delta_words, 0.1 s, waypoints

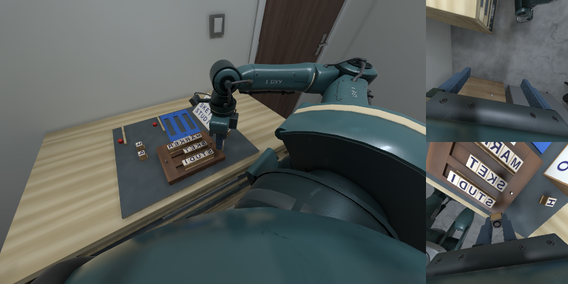R 23 337 324, -1 100 -2, 21 2 98, 21. L -529 287 -170, -1 100 1, 48 2 -88, 110. Base. Head -46 46. Camera 435, 0 72 70, 100 0 0

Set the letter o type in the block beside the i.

R left 58 up 1 near 23 tipnear 2 ccw 18 close 21 L left 1 away 1 tipaway 0 B500500500 E501500
